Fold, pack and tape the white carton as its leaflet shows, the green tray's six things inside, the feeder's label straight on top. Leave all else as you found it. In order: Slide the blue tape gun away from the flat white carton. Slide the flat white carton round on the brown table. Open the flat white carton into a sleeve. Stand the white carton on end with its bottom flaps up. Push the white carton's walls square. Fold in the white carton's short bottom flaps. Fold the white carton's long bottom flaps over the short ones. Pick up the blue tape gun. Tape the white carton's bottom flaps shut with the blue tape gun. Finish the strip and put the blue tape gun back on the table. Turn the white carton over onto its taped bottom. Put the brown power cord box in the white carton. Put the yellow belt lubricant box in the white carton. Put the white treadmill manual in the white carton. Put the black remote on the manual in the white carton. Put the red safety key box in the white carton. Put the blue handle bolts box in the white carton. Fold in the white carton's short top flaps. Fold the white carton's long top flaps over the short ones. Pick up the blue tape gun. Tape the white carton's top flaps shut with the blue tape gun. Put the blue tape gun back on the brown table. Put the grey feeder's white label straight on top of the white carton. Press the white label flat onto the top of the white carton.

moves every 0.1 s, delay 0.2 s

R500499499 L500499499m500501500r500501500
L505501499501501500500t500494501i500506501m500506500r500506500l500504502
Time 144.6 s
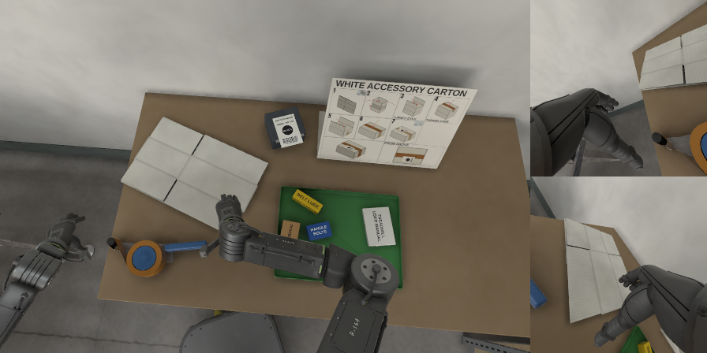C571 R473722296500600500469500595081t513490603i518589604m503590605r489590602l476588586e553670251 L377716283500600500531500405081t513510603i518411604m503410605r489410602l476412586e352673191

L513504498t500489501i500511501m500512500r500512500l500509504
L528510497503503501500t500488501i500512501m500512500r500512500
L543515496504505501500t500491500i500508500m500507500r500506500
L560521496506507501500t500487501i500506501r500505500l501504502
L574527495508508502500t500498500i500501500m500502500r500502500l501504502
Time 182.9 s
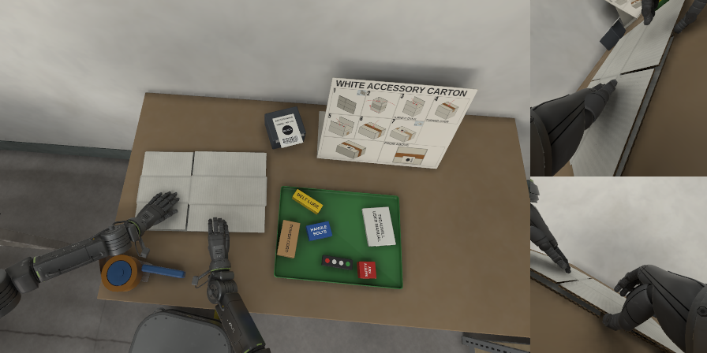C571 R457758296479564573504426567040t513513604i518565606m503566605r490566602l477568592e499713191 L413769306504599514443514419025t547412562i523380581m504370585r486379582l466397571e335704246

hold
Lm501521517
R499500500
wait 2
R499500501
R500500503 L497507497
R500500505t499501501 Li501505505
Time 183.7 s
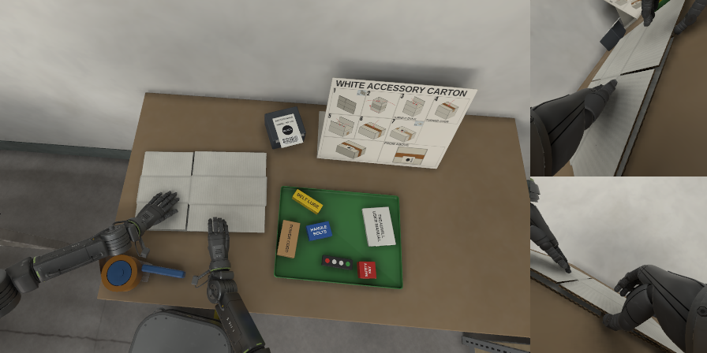C571 R457758296479565573504426567040t513512604i518565606m503566605r490566602l477568592e498713191 L413769306504599515443515419024t547412562i522380582m503371585r485378582l466397571e335704246

R500500506
R499500500
R499500498
hold
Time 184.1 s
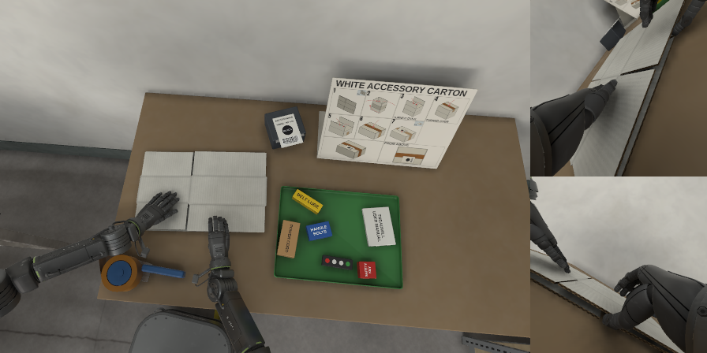C571 R457758297479565573504426567040t513512605i518565606m503566605r490566602l477568592e498713192 L413768306504599514443514419024t547412562i523380582m504371586r485378582l466397571e335703246

Li500504504
Rt500500499
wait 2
R500499500 Li500503504
R500498502
R500495503
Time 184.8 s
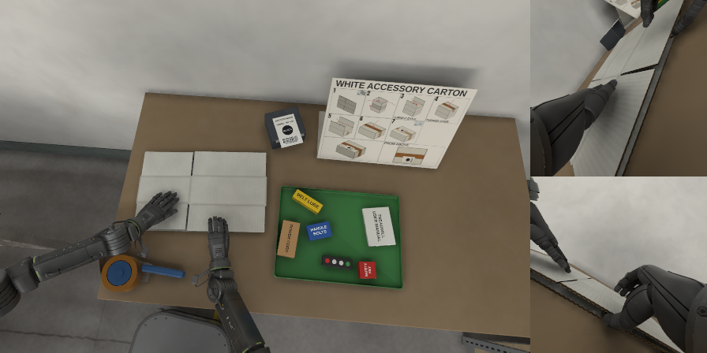C571 R457758296479564573504426567040t512513604i518565606m503566605r490566602l477568592e498713191 L413768306504599515443514419024t547412562i523380582m504371586r485378582l466397571e335703246

R500492503 Li500506506
R499489504 Li500507507
R500487504t501502500 Li500503503
R500487505t501504500 Li500505504
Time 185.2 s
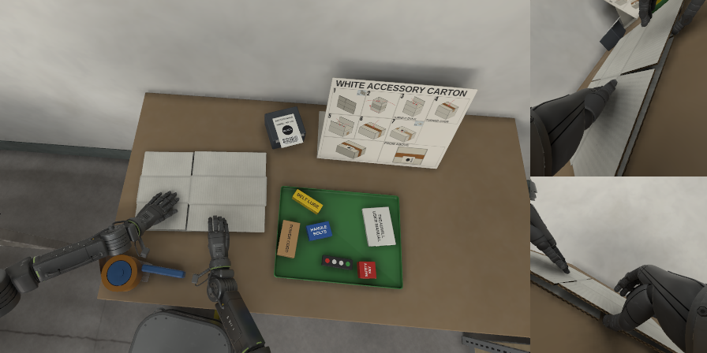C571 R457757297479565573504426567041t512511604i518565606m503566605r490566602l477568592e498713192 L413768306504599515443514419024t547412562i522380582m504371586r485378582l466397571e335703246

R500487506 Li500504503
R500492509t500507500 Li500503502
R500496512t500509500
R500501513t501511500 Li501502502
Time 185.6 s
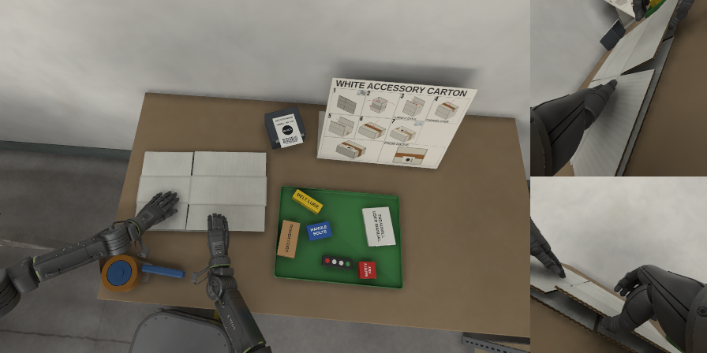C571 R457754298479565573504426567045t513507604i518565606m503566605r490566602l477568592e499713191 L413768306504599515443514419024t547412562i522381582m504371586r485378582l466397571e335703246

R499503513t501512500
Rt502512500 Lm503520516
R500501506t502512499 Lm504520516
Rt502512499
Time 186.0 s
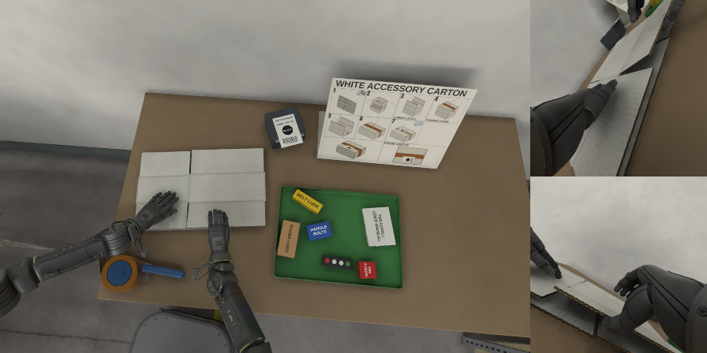C571 R457753302479565573504426567044t512509605i518565606m503566605r490566602l477568592e498712194 L412769306504599515443514419024t547412562i522380581m502371586r485378582l466397571e335703246

Li501502503
R499499501t502510499 Lm505520517
hold
Rt501505500i500497500m500498501r500498500l500499500
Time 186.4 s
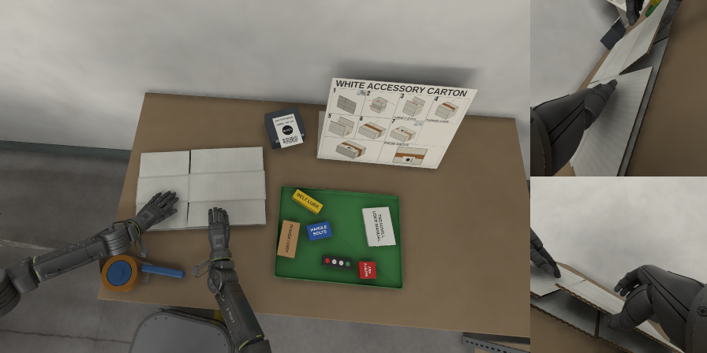C571 R457754303479565573504426567040t512513604i518565606m503566605r490566602l477568592e497712195 L412769306504599515443514419024t547412562i522380581m502371585r485378582l466397571e335704246

Rt501501500i500494500m500496500r500495500l500496500 Lm505520517
R499498500t500499500m500495500r500495500 Lm506520517
Ri500494500m500495500r500495500l500496500 Li501503503
Rt501501500i500494500m500495500r500495500l500496500 Lm506521517
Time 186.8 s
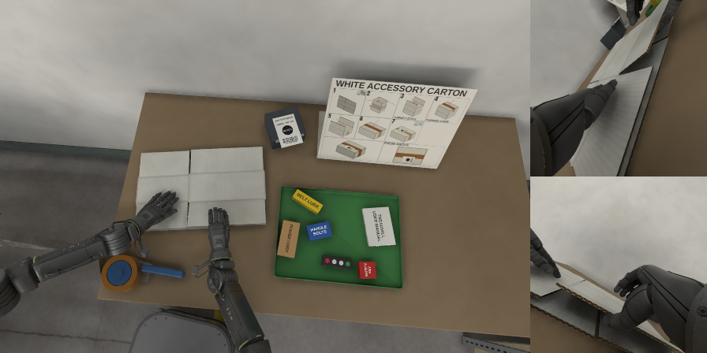C571 R457754303479564573504426567038t512513604i518563606m503564605r490564602l477567592e497712195 L412769306504599514443514419025t547412562i522380582m502371585r485378582l466397571e335704246

Rt501501500i500494500m500495500r500495500l500496500
Ri500494500m500495500r500495500l500496500 Li501502503
Ri500494500m500495500r500495500l500496500
Ri500494500m500495500r500495500l500495500
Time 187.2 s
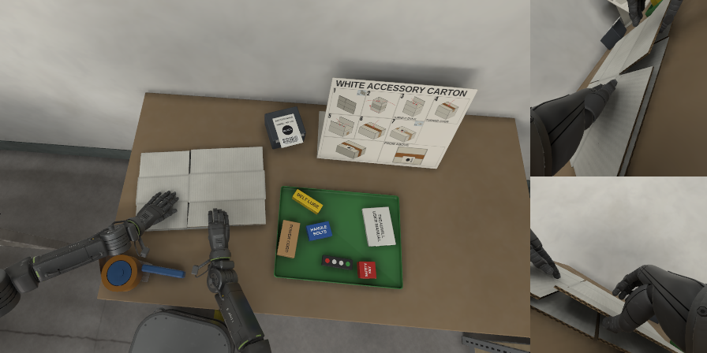C571 R457754303479564574504425567035t511509604i518555606m503558605r490558602l477561592e497712195 L412769307504599515444514419025t547412562i523380582m503371585r485378582l466397571e335704246

Ri500494500m500495500r500495500l500495500 Li501501502m506521516
Ri500494500m500495500r500494500l500494500 Li500502502
Ri500493499m500495500r500494500l500494500
Rm500495500r500494500l500494500 Li500501501
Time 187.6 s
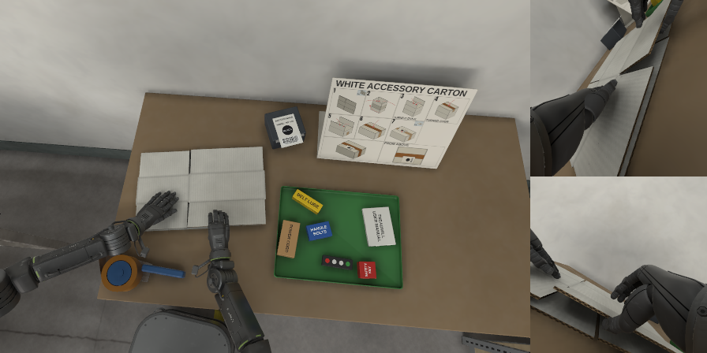C571 R457754303479564574504425566030t511507604i518548606m503552605r490552602l477556592e497712195 L412769307504599515444514419025t547412562i523380582m503371586r485378582l466397571e335704246

Rm500495500r500494500l500494500 Lm506521516
Ri500499500m500495500l500494500
Rt502510500i500499500m500499500r500494500l500492500 Li500501500
Rt503524497i499492497m500497498 Li500501500m506521517
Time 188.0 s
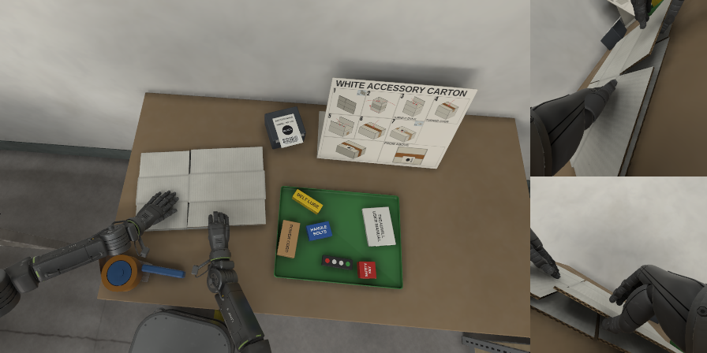C571 R457754303479564574504425566024t511507604i518542605m503546605r489545603l477549592e497712195 L412768307504599515444514419024t547412562i523380583m503372586r485378582l466397571e335704246

Rt504539489i498484491m500494495 Li500501499
Rt506546481i498480488m501491494 Li500501499
Rt505536483i499487491 Li500500499m507520516
Rt506536481i497483489m501491497r502493496l500499500 Li501500498
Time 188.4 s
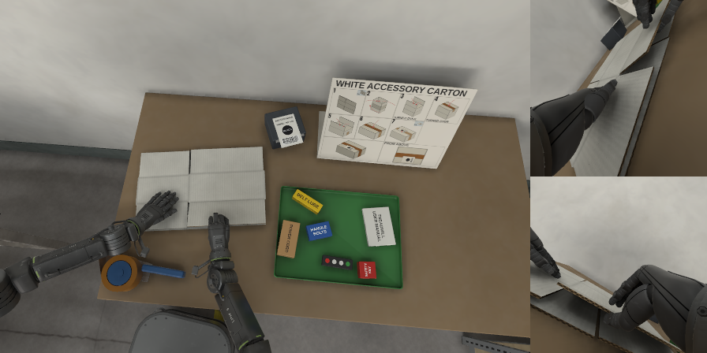C571 R457754303479564573504426567005t512520603i517534602m503542604r489539603l476541592e497713195 L412768306504599515444514419024t547412562i523380583m503371586r485378582l466397571e335704246

Li501499497
R500498500 Li501498496
R500498500t506538480r500497498 Li500498495
R500498499m501493496r500499499 Li500497494
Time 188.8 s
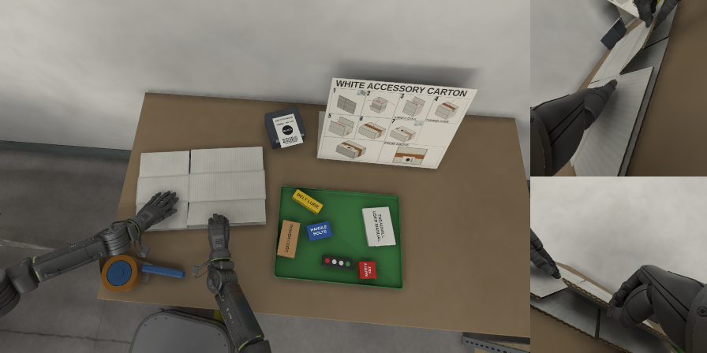C571 R457754303479564574504425566000t512523603i517532601m504537602r491537602l476540592e497712195 L412768306504599515444514419024t547412562i523380582m503371586r485378582l466397571e335704246

R500498499 Li500497494
R500498498 Li500500501
R500498498 Li499504505
R500497498t507537480m501491495 Li499503505
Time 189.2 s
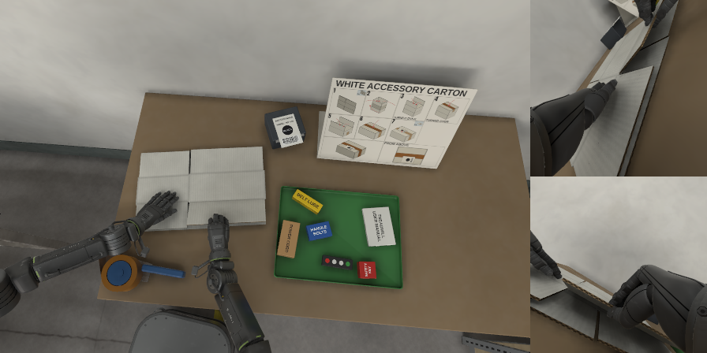C571 R457753303479564574504425566000t511523603i517533602m504537602r490538601l476540592e498712195 L412769307504599514444514419026t547412562i523377577m504371585r485378582l466397571e335704246

R500498498 L499507496m506521518
R500498498 Li500499500
Li500501501
Rt507537480m501491494r500499500 Lm505522518
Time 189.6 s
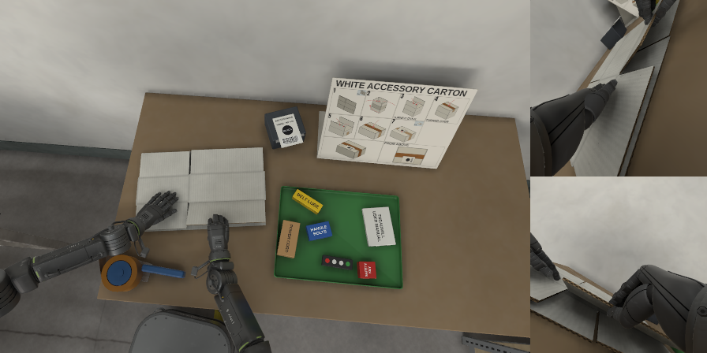C571 R457752302479564574504425566000t512523603i517533602m504536603r490538601l476540592e498712194 L412769306504599515444514419025t547412562i522379580m504371585r485378582l466397571e335704246

L500508497i500500499
Li500501501
L500508496m504522517
Rm501490493
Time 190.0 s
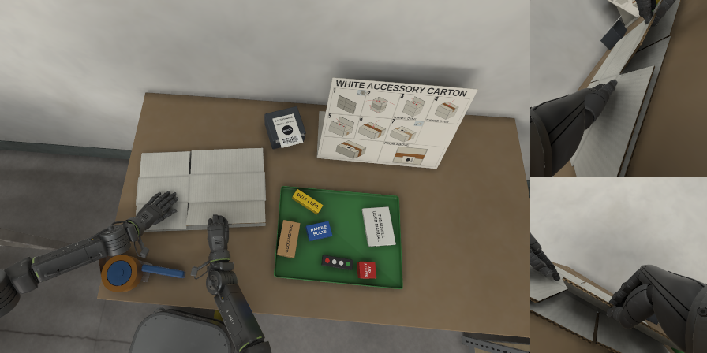C571 R457752302479564574504425566000t512523603i517533602m504536603r490538602l476540592e498712194 L412769306504599515444515419025t547412562i522379580m505371585r485378582l466397571e335704246

Lm504521517
hold
Lm504521517
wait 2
Rt507537480m501489492r499500500 L500503497m503522517
L500498496
L501488494i500501502
L502478490496500503500i500500501
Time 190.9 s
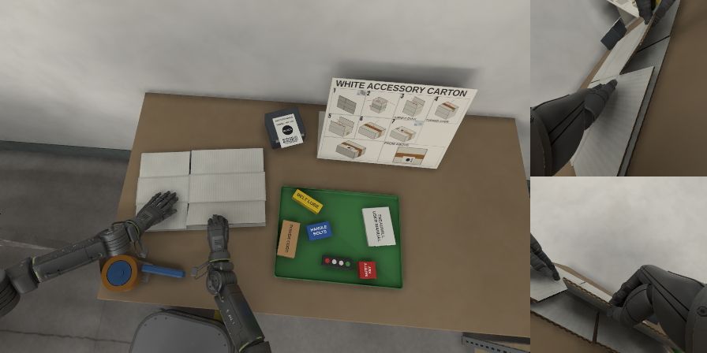C571 R457752302479564574504425566000t512523603i517533602m504536602r490538602l476540592e498712194 L412768306504599515444515419024t547412562i522379581m504372586r485378582l466397571e335704246

L506471478497498502500i500500499m503519514
L511467464498496502500m502514509
Rt508537480m501488491 L517468448498495501500e496504495
L522470436499494501500i500501500m498488492e502510492
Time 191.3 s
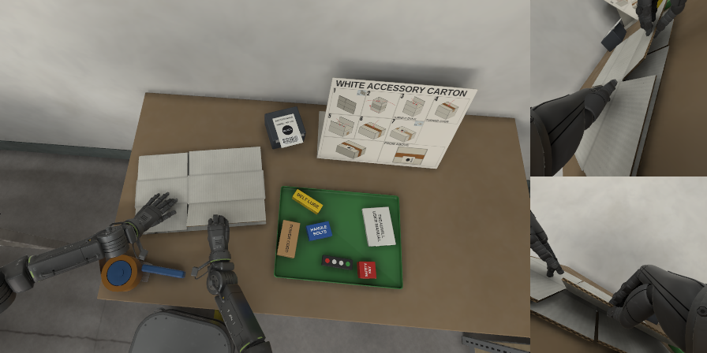C571 R457752302479564574504425566000t512523603i517533602m504537603r489539602l476540592e498712194 L413762302502599512444512418015t547412562i522380582m507390601r485378582l466397571e333702247

L527479429499494501500i500501500m497482488e511516488
L531488427500495500500m497483488e520522485
L535499431i500497496m498491493e528524483
Rm501487490 L538509439500498500500m499494493e534524483
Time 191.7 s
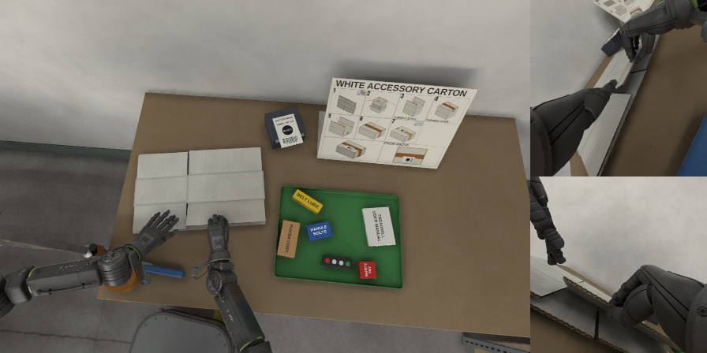C571 R457752302479564574504425566000t512523603i517533602m504537603r489538602l476540592e498713194 L420754283501599512449510414018t547413562i522384586m505380594r486378582l466397571e332705244

L539516457i501496495
L538520476
L530521498
L521520513i500497496
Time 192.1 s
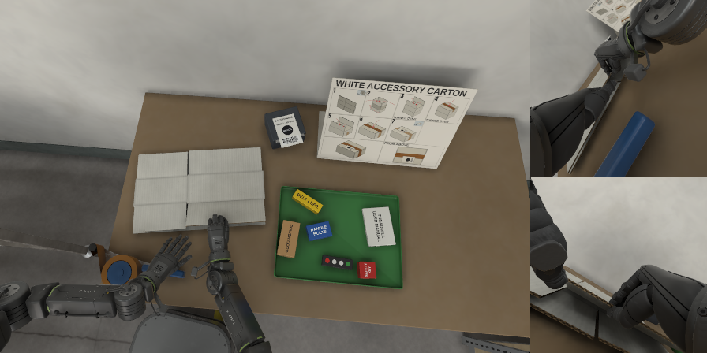C571 R457752302479564574504425566000t512523603i517533602m504537603r489538602l476540592e498712194 L431757266500599512452510413023t547412562i522382585m504372586r486378582l466397571e342712239

L511517523
L505513528
Rm501486489r500500501 L500511529
L499509528i500501500
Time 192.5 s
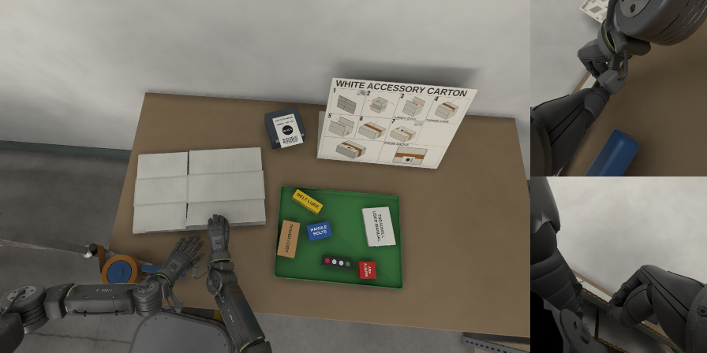C571 R457752302479564574504425566000t512523603i517533602m504537602r489538602l476540592e498712194 L438763269500599511451510413023t547412562i522382584m504372585r486378582l466397571e351714238

L498510523i500498497
L498511518
L498513512e504498503
L498515508e504499502
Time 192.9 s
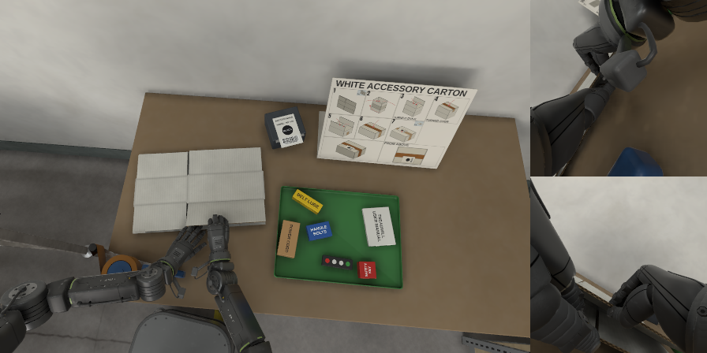C571 R457752302479564574504425566000t512523603i517533602m504536602r489539603l476540592e498712194 L438767278500599511451510413023t547412562i522383586m504372585r486378582l466397571e352713239

L498516505i500497496
Rm501485488r500499499 L498516504m500501501
L498515503i500499497m500501501l500499500
L498515503m500503504r499499499
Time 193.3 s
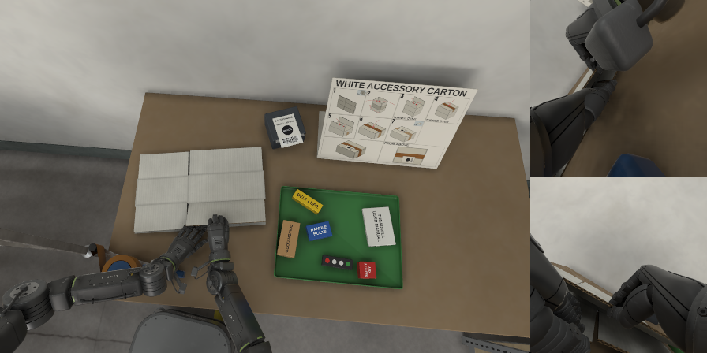C571 R457752302479564574504425566000t512523603i517533602m504537603r489539603l476540592e498712194 L438770281501599513451512414025t547412562i522380582m504370583r486378582l467397571e353712240

Lm500504506l500501501
Li501503502l499501501
Li501503502
Li501504503m500505506r500502502l499502502
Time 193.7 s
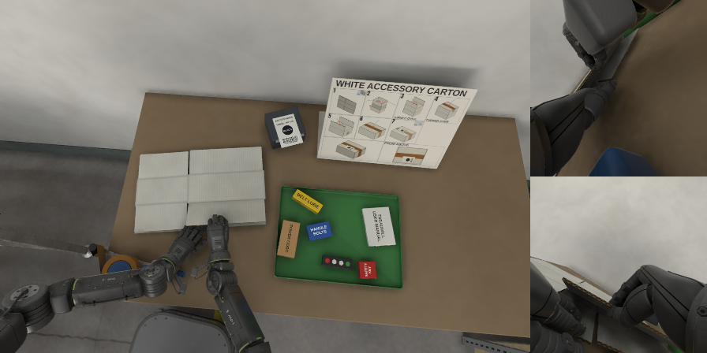C571 R457752302479564574504425566000t512523603i517533602m504537603r489539603l476540592e498712194 L438772281503599516451515414028t547412562i522377578m504367580r485376579l467396570e354713239

Ri497484489m502485487 Li501504503m500505507
Li501504503m500506508
R500500499 Li501504503r500503503l499502502
R499494499499499499500 Li501504502m500508509r500504504
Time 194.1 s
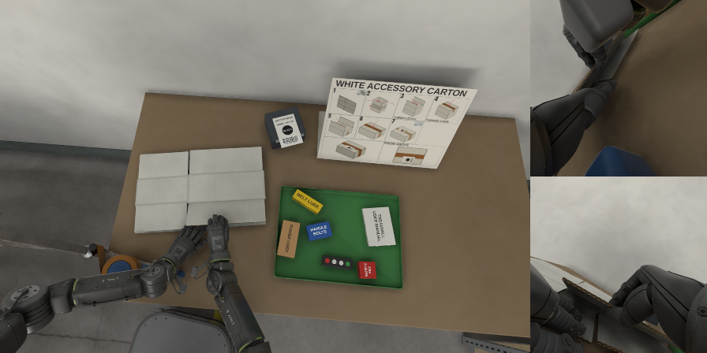C571 R457752302479564574504425566000t512523603i517533602m504537602r489539603l476540592e498712194 L438772281503599517451516414028t547412562i522377578m503367580r485376579l467396571e354714238

R498486499499497497500t508537481m502484486 Lm501508509l499502503
R494472499498496496500 Li502502500m501508510
R489459499498495496500e519485501 Li502502501m501509511r501505505
R482448498498496497500m502485488r502494497e522479507 Li501502502m500510511r501505506l498503504
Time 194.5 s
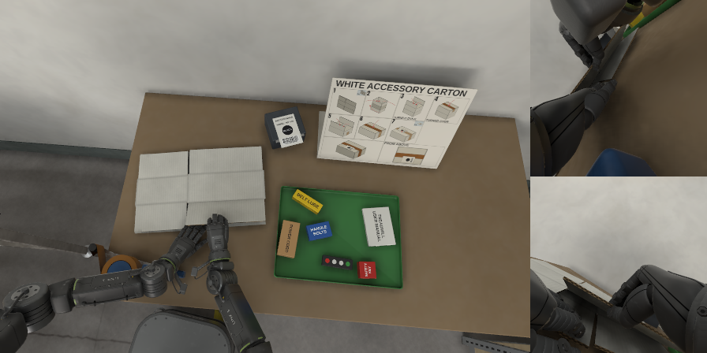C571 R457750302479564574501425566000t512524603i517533602m504536602r489539603l476540592e499712194 L439772282503599517451516414027t547412562i522378578m504367581r485377580l467395570e354714239

R475442496497497498500e523473514 Lm501512513r501506506
R469443497495498498500e519470522 Li500502504m501513513l498501500
R464447499493499499500m501487489r501499499e513470529 Li499503505m501513514l501499498
R459452499491499500500e505471534 Lm501513514r501506507
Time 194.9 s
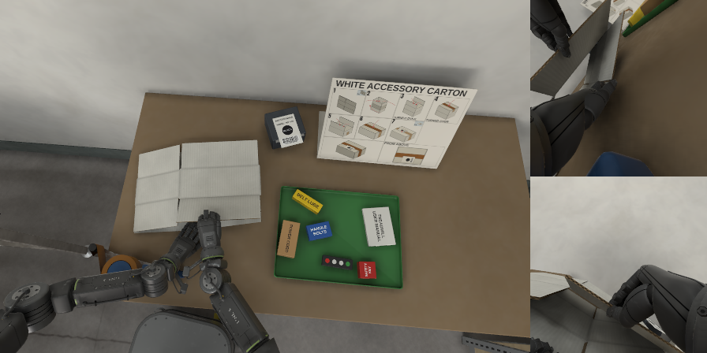C571 R452734302479566572497426567000t513523604i517532602m504535600r490535601l476540592e505707195 L439772282502599517451516414028t547412562i524378576m503367580r485377580l465398573e354714239

R454456498489499500500 Li498504505m501515515l501498498
R449461498488499499500 Li498504505m501515516
R444465498488499499500 Li498504506m501516516r501505506
R441471498487499499500e472485544 Li498504506m501517516l500499498
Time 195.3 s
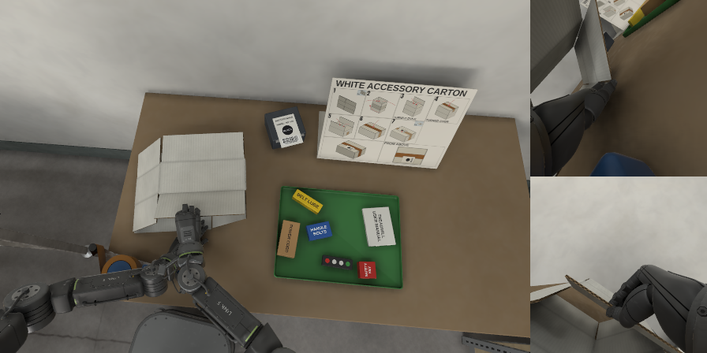C571 R440719302479571567496431572000t513523604i517533602m504535600r491536601l476540592e507698205 L439772282503599517451516414027t547412562i524378578m503368581r485378580l467397573e354713239

R438477498487500500500e465487544 Lm501516516r501505506
R437484498487500500500
R436490498487500500500 Li498505506r502505506l500499499
R435497498487500500500 Li497506507m502517516
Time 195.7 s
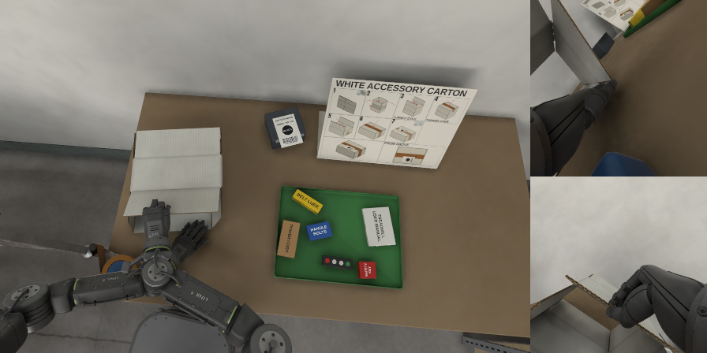C571 R420709301479579558495440580000t513522604i517533602m504536600r490536601l476540592e497693221 L439772282503599517451516414027t547412562i524377579m503368582r485378581l467397573e354713239

R435503498487500500500t506539480m501486491r500499499e444497530 Lm502518517
R436511498488500500500e443499524 Li497506507l499499498
R438517498489500500500e443501518 Li497507507m501518517
R442524497e445505511 L497510499m501519517
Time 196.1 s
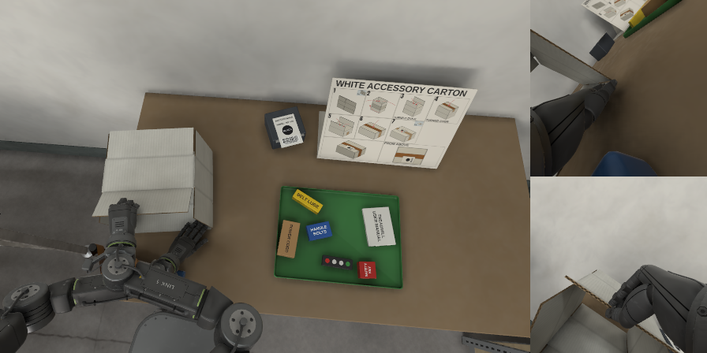C571 R402709300480584550494448585001t513521604i517533602m504537600r490537601l476540592e485693228 L439772282503599517451516414027t547412562i524378579m504369582r485378582l467396571e354713239

R448528496493501500500e449508505 Li496507507m501520518l500499499
R458526496e460503504
R470522497496501501500e472497506 Li496507507m501520518r501504504l500499499
R482514498e484494505 Lm501521518l500499498
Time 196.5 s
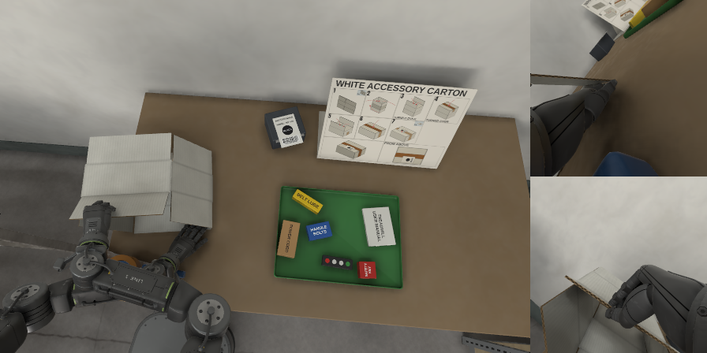C571 R385716300481587545493453588001t513521604i517533602m504537600r490537601l476540592e468694233 L439772282503598517451517414026t547412562i524379580m504369583r485378582l466397572e354713239

R491508499 Li496507508
Li495506507m501522519
Li495507507l500499499
Li496507508m502522519
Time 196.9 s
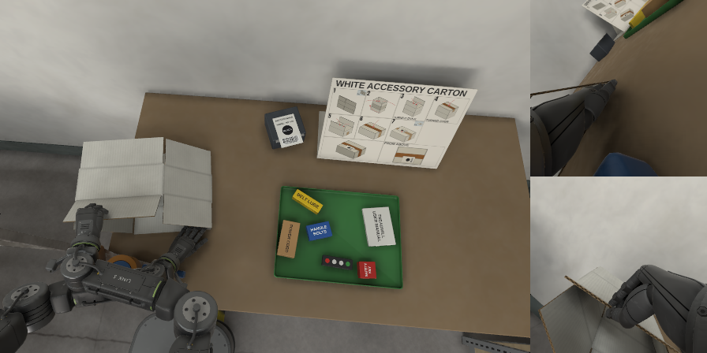C571 R379720299481588544494454589001t513521604i517533602m504537600r490537601l476540592e461693234 L439772282503598517451517414025t547412562i523379581m503370584r485379583l467397572e354713239

Rt506540479m501486491r500499500 Ll500499499
Lm503523519l500499498
Li496506506r502502503
Li496507507r502502502
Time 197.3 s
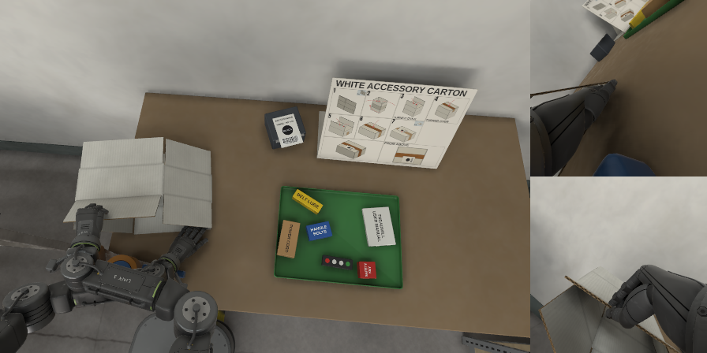C571 R379720299481588544494454589001t513521604i517533602m504537600r490537601l476540592e461693234 L439772282504598518451517414025t547412562i522379581m503370584r485379583l467396571e354713239

Li496506506m503524519l499499499
Lr502501500l499499499
Lr502502502
Li496507506l500499498
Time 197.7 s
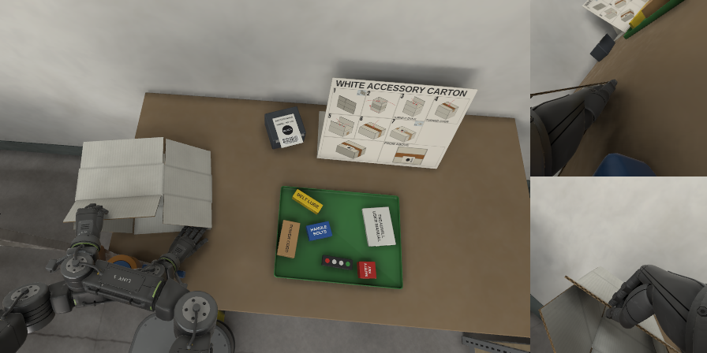C571 R379720299481588544494454589001t512521604i517533602m504537600r490537601l476540592e461693234 L439772282504598518451517414025t547412562i522379581m503370584r485379583l467397572e354713239

Lm503525519
Lr501502502
Li496507507r501501502l500499499
Lm504525520l500499499
Lr501501501
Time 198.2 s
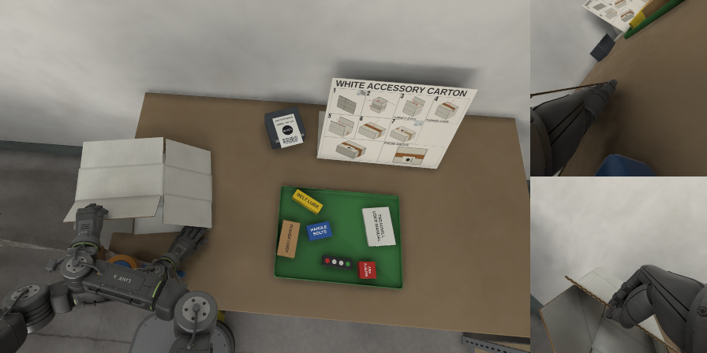C571 R379720299481588544494454589001t512521604i517533602m504537600r490537601l476540592e461693234 L439772282504598518451517414025t547412562i522380581m503371585r486379583l467397572e354713239

Rm501487492 Lr501504503l500499498
hold
Li496508508m504526520r500501501
Ll500499499
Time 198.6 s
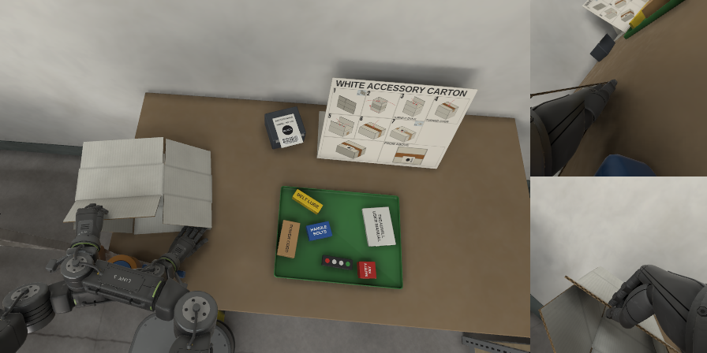C571 R379720299481588544494454589001t512521604i517533602m504537600r490537601l476540592e461693234 L439772282504598518451517414025t547412562i522380581m503370585r486379583l467396571e354713239

Ll500499499
Li497507507
Lm504527520r500500501l499499498
hold
hold
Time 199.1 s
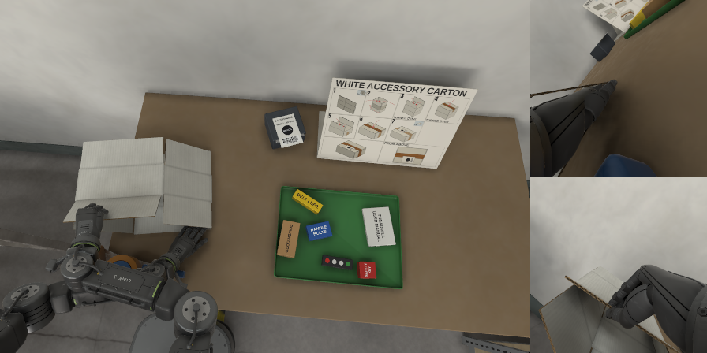C571 R379720299481588544494454589001t512521604i517533602m504537600r490537601l476540592e461693234 L439772282504598518451517414025t547412562i522380581m503370585r486379582l467396571e354713239

Lr500500499l500499499
Lr499500500l500499499
Lr499500499
Ll500499498
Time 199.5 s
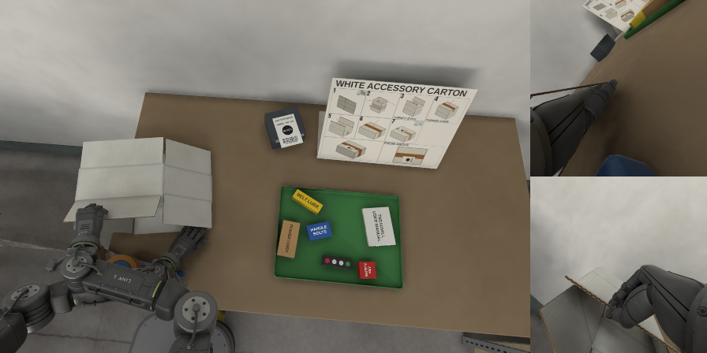C571 R379720299481588544494454589001t512521604i517533602m504537600r490537601l476540592e461693234 L439771282504598518451517414025t547412562i523380582m503371585r486379582l466397572e354713239

Lm505527520
hold
Lm505528520l500499499
Rm501488493 Ll500499499
Li496506507
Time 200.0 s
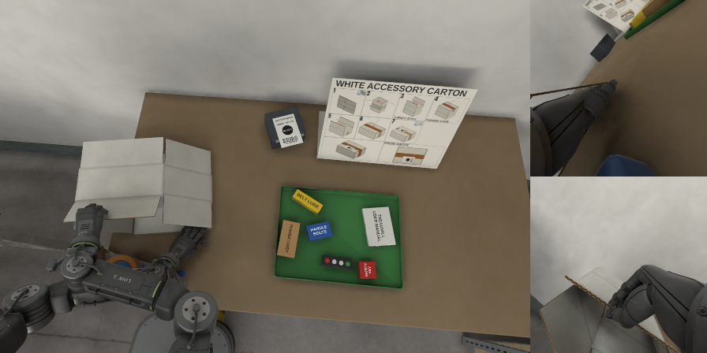C571 R379720299481588544494454589001t512521604i517533602m504537600r490537601l476540592e461693234 L439771282504598518451517414025t547412562i523380582m504371585r485379582l467397572e354713239

Ll500499498
hold
Li496507507
Li496508508l499499499
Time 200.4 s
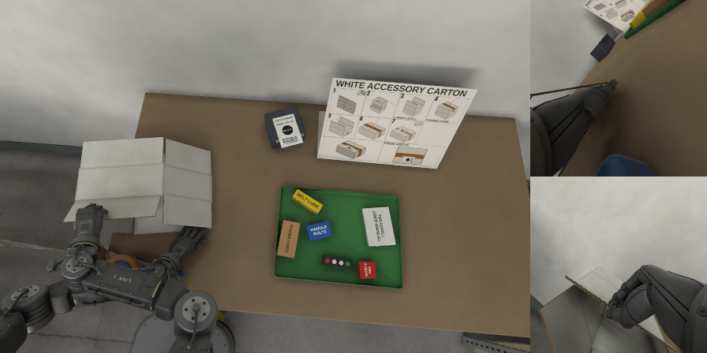C571 R379720299481588544494454589001t512521604i517533602m504537600r490537601l476540592e461693234 L439771282504598518451517414025t547412562i523380582m504371585r485379582l467396571e354713239

Lm504527520l499500499
Li496507507l499499499
Ll500499499
Ll501500500
Ll501500500
